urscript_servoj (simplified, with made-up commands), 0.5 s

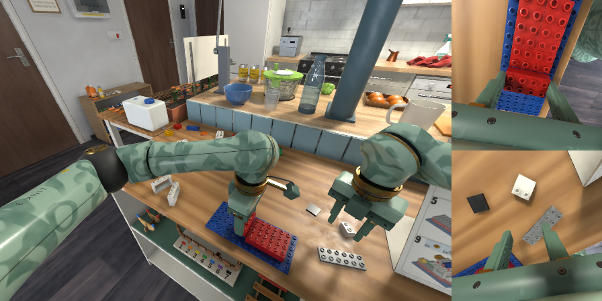R joints 106 42 -90 107 -125 110 -115, 513 -181 74, 0 1 -100, -58 -81 0, 45. L joints 93 19 -80 101 122 -122 16, 491 43 47, 0 1 -100, -96 28 0, 62. Torso joints 199. Base. Head 15 35. Camera 216 23 448, 79 21 -57, 26 -97 0
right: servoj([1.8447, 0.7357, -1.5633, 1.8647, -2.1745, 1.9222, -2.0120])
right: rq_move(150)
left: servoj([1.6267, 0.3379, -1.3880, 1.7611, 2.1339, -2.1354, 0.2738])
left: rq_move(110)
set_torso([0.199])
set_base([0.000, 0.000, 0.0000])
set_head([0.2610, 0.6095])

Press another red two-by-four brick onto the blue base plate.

left: servoj([1.5904, 0.3395, -1.3913, 1.7602, 2.0861, -2.1174, 0.2575])
left: rq_move(133)
set_base([0.000, 0.000, 0.0001])
